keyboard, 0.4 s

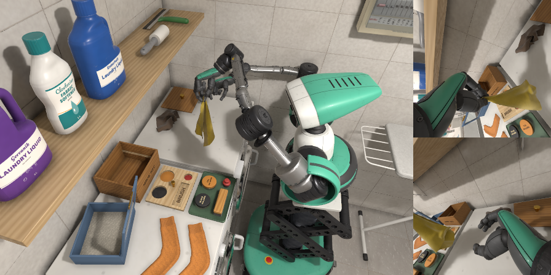R 50 849 1162, -25 48 -84, -96 0 28, 38, tips 15 20 124, 23 73 126, 6 73 126, -10 40 66, -21 39 60. L -17 697 947, -14 87 -47, 96 0 -27, 0, tips 14 -40 125, 23 -49 125, 5 -49 126, -10 -43 56, -22 -42 51. Base. Camera 1043, 0 70 71, 100 0 0

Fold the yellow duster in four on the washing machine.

-
